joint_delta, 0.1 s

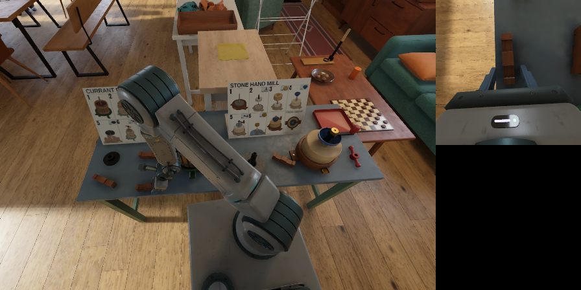R joints -46 52 0 125 133 30 4, 328 386 34, 1 52 -85, 100 -2 0, 52. Torso joints 540. Base. Head -8 57. Camera -7 140 818, 54 -8 -84, -15 -99 0

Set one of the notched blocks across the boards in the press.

R499505499497502502498460 B500500500
